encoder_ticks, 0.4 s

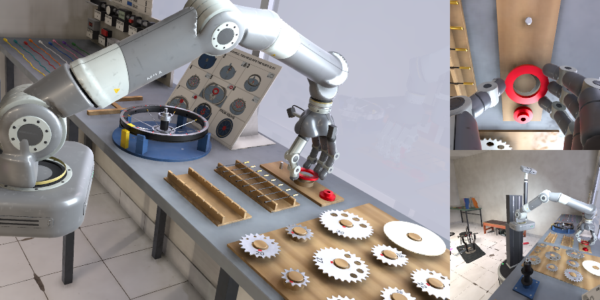R joints -8 51 23 63 -42 79 -19, 723 251 48, 3 2 -100, 89 45 4, 66, tips 0 -43 176, 30 35 177, 0 47 178, -30 35 177. Torso joints 680. Base. Camera 232 -864 552, 21 90 -38, 98 -16 15
1952,2632,2314,2765,1569,2951,1835,66,0,-43,176,30,35,177,0,47,178,-30,35,177,680,0,0,2048

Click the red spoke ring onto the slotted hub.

1935,2537,2333,2851,1582,2962,1840,52,0,-37,175,30,35,177,0,36,177,-30,36,177,680,0,0,2048
